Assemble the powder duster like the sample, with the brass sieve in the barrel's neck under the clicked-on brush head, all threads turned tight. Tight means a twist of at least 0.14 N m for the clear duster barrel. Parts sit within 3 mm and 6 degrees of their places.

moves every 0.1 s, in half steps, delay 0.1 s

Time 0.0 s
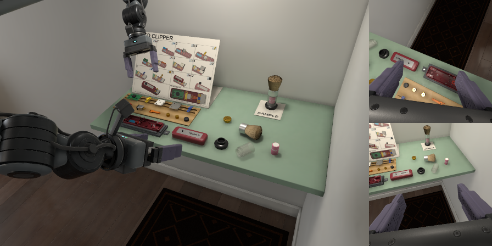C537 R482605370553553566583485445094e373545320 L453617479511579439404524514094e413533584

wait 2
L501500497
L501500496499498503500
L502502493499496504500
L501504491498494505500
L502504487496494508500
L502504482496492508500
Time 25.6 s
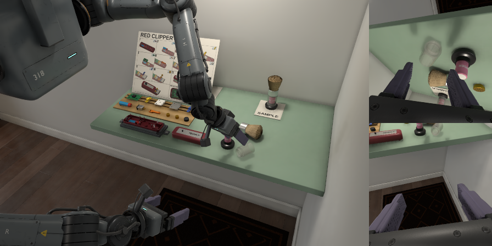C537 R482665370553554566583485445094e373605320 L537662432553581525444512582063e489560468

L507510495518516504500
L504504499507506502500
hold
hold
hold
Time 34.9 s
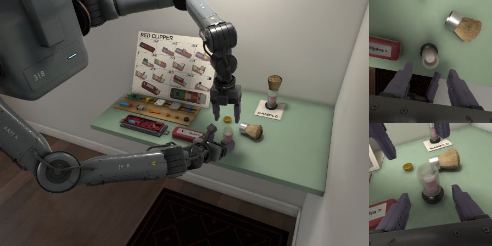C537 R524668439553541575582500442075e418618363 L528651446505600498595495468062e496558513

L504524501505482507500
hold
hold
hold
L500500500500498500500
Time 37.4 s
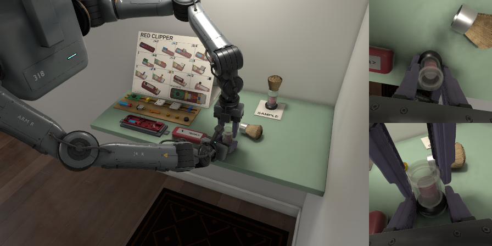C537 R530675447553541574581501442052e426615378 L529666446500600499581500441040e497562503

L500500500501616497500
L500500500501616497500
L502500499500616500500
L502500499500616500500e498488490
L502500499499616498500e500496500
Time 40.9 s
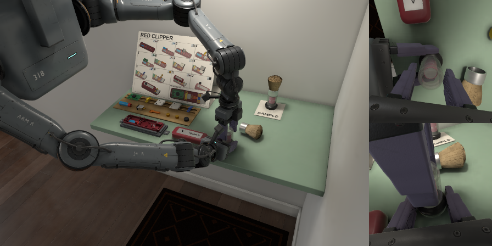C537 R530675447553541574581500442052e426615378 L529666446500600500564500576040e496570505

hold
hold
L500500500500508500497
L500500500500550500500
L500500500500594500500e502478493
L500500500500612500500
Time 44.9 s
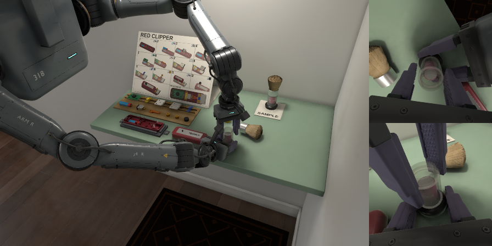C537 R530675447553541574581500442052e425616378 L529666446500600500409500459049e497561502

L500500500500384500500e500516506
L500500500500384500500
L500500500500384500500
L498502501500384500500
L500500500500384500500
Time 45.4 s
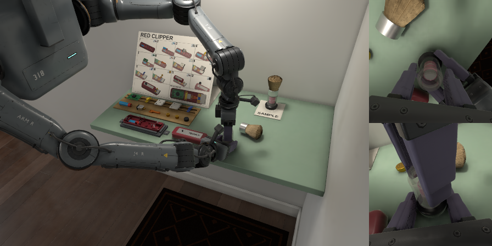C537 R530675447553541574581500442052e425615378 L529666446500600500497500400049e496567505

L502500499500384500500e499512503
L502500499500384500500e498492501
L500498500500384500500
L499498498500384500500e498498501
L498502501500384500500e500496500
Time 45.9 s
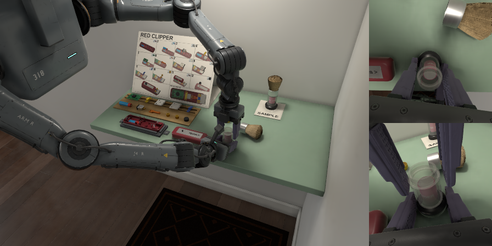C537 R530675447553541574581500442052e425615378 L529666446500600500589500454049e496571506

L500500500500384500500e500498500
L500500500498384501500e501496502
L502498499498384501500
L500500500501388502489e499502498
L500502500501424502500
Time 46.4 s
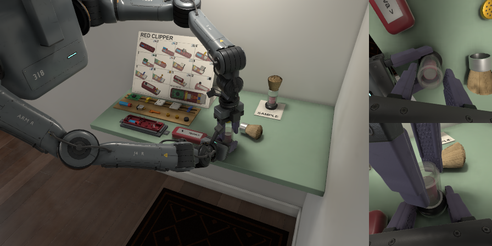C537 R530675447553541574581500442052e426615379 L529666446500600499580500559049e496571506

L500500500500470500500e501492497
hold
L500500500500504500496
L500500500500542500500
L500500500500588500500
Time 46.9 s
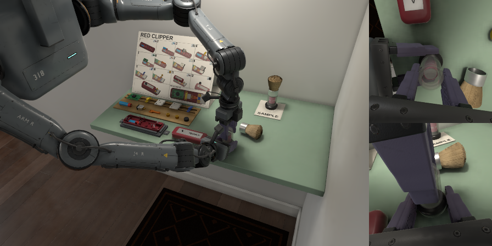C537 R530675447553541574581500442052e425615378 L529666446500600500569500573040e496569505

L500500500499610498500
L500500500499616498500e502474493
L500500500501616497500
L503500501501616497500
L503500501499616498500e500468489
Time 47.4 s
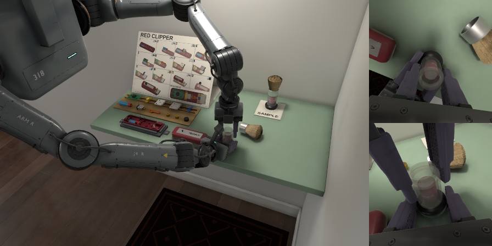C537 R530676447553541574581500442052e425615379 L528667446499600500594501465040e497563503

L503500501499616498500
L503500501501616497500
L502500499499616498500e498482490
L502500499499616498500e500494500
L504500499499616496500e500496500
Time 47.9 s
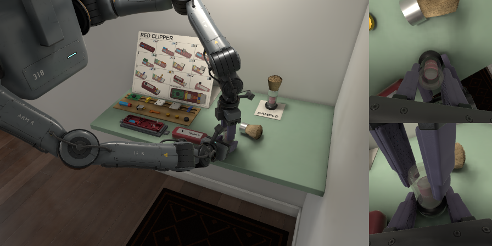C537 R530675447553541574581500442052e426615379 L528667446499600500509500400040e496557500

Re499500498 L504500499499616498500e501498502
L504500499499616498500e501500504
Re499504496 L502500499499616498500e499500503
L502500499497614499500e499498504
Re499504498 L501500497497616499500e501502502
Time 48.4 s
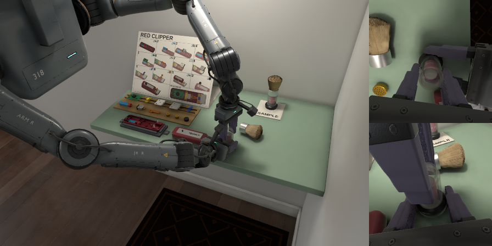C537 R530675447553541574581500442052e426615379 L529667446500600500421500439040e496557499

L501500497499614498510e500496500
L501500497499576498509
L501500497500528500500
hold
hold
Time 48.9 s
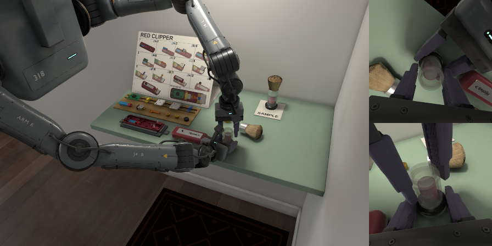C537 R530675447553541574581500442052e425616378 L529667446500600500400500502049e496556499

hold
L500500500500496500500e502506512
Re501496504 L500500500500460500500e503530520
L500500500500414500500
L501502502500390500500
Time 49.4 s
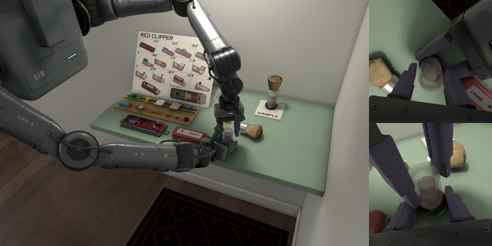C537 R530675447553541574581500442052e425615379 L529667446500600500405500469049e497561502

L500502500500384500500
L498500501500384500500e500522511
L500500500500384500500
L500500500500384500500
L500500500500384500500e498518507
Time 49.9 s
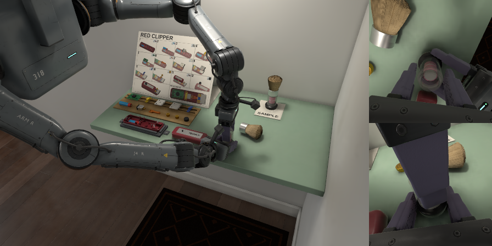C537 R530676447553541574581500442052e425615379 L529667446500600500475500403049e497566504

L500500500500384500500
L500500500500384500500e498512505
L498502501500384500500e499502503
L502500499500386500500
L500500500501386502500e501500496
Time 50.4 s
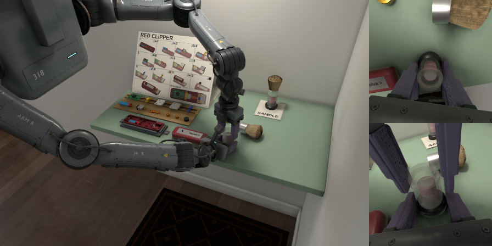C537 R530676447553541574581500442052e425615379 L529667446500600500583500444049e496571506

L500500500500384500500e498494501
L500498500500384500500e500494500
L500500500498384501500e501496502
L499500498500384500500e500504500
L500500500500386500500e500504500
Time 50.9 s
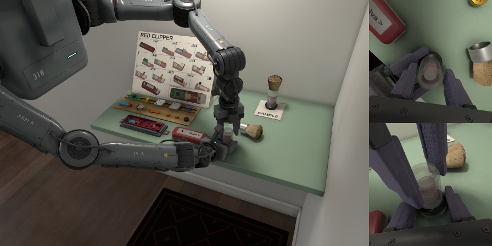C537 R530676447553541574581500442052e425615379 L529667446500600500587500550049e496570506

L500500500500424500500
L500500500500472500500
hold
L500500500
L501500502500500500488
hold
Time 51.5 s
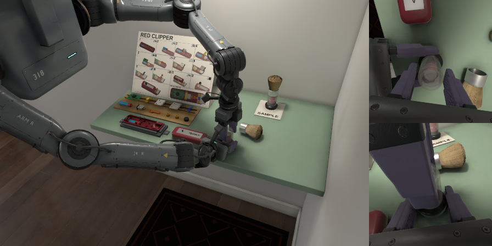C537 R530676447553541574581500442052e425615379 L529667446500600500565500576049e496571506

L500500500
hold
hold
hold
L500500500500504500500
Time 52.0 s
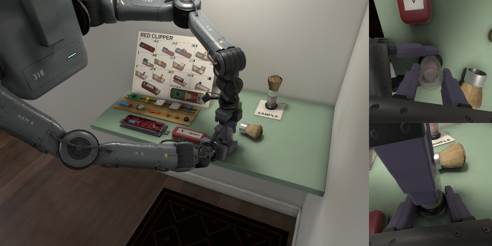C537 R530676447553541574581500442052e425615379 L529667446500600500565500576040e496571506

L500500500500540500496
L500500500500586500500e504480492
L500500500500610500500
L500500500500616500500
L500500500500616500500e502474489
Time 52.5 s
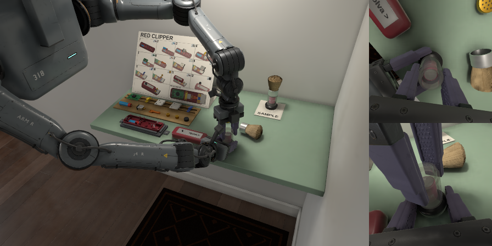C537 R530675447553541574581500442052e425615378 L529667446500600500598500520040e497567504

L503500501500616500500
L503500501501616497500
L503500501501616497500e499472485
L502500499499616498500
L502500499499616498500
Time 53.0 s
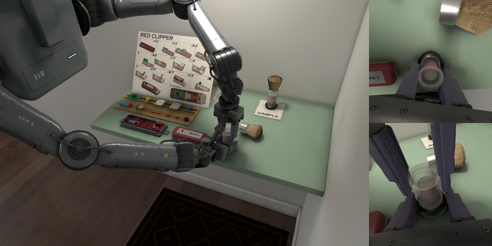C537 R530676447553541574581500442052e425616378 L529667446499600500569500428040e497561502

L502500499499616498500
L502500499499616498500e499492498
Re500496500 L502500499499616498500e501506504
L502500499499616498500e501500502
L504500499499616498500e501502502
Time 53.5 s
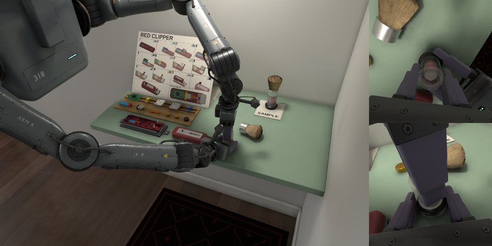C537 R530675447553541574581500442052e425616378 L528667446499600500465500406040e496557500

L502500499499616498500e499502498
L501500497499616498500e500498500
L501500497499612498510e500498500
L501500497499576498509
L501500497499530498500
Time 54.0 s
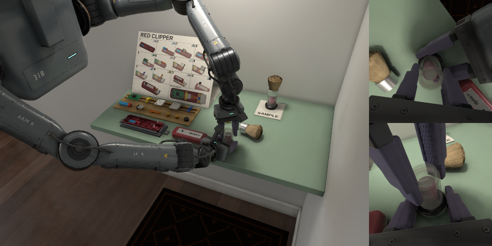C537 R530676447553541574581500442052e425616378 L529667446500600500401500489040e496557500

hold
hold
hold
L500500500500496500500
L500500500500458500500e504528518
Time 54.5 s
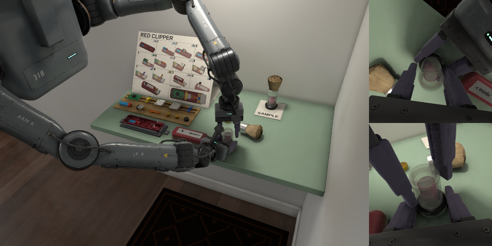C537 R530676447553541574581500442052e425615378 L529667446500600500400500502049e496556499

L500500500500412500500
L499502504501390502500
L500500500500384500500
L500500500500384500500e501520508
L500500500500384500500
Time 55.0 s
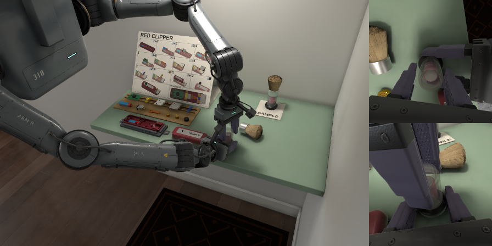C537 R530676447553541574581500442052e425615378 L529667446500600500428500431049e497564503

L500500500500384500500
L500500500500384500500
L500500500500384500500e499520504
L500500500500384500500e499512503
L500500500500384500500e500502500
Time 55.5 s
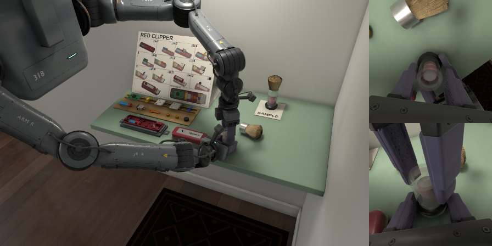C537 R530676447553541574581500442052e425615378 L529667446500600500541500409049e496571506

L502500499500386500500e498498501
L500500500500386500500e500500500
L500500500500384500500e500502500
L500502500498384501500e502500499
L500500500498384501500
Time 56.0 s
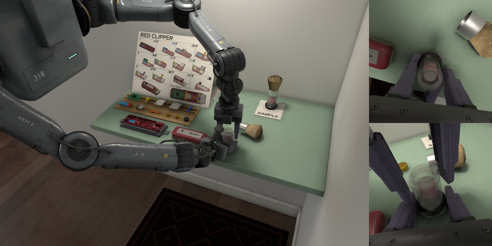C537 R530676447553541574581500442052e425616378 L529667446500600500599500485049e496571506

L500500500501384502500e498514501
L500500500501386502488
L500498500500424500500
L501500502500472500500
hold
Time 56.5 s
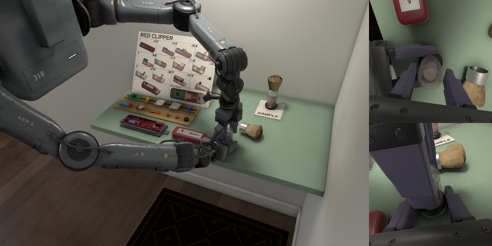C537 R530676447553541574581500442052e425616378 L529667446500600500565500576044e496574506

L500500500500502500500
L500500500500538500500
L499500498500584500496e502476493
L499500498499604498500e505460490
L500500500499608498500
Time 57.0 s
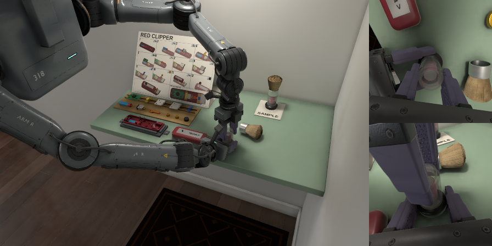C537 R530675447553541574581501442052e425615379 L529667446500600500590500543040e496570505

L500500500500610500500
L501500502500610500500
L501500502502610499500
L502500499501608497500
L502500499499608498500
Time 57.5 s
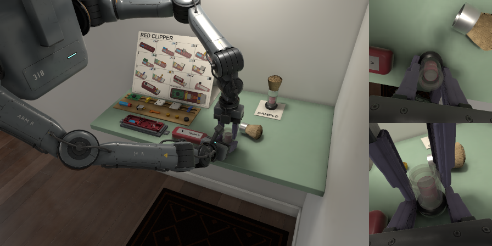C537 R530675447553541574581501442052e426615379 L529667446500600500588500452040e497565504

L502500499499610498500e500472489
L502500499499610498500
L502500499499608498500e500484494
L502500499499608498500e499498496
L502500499499610498500e501502502
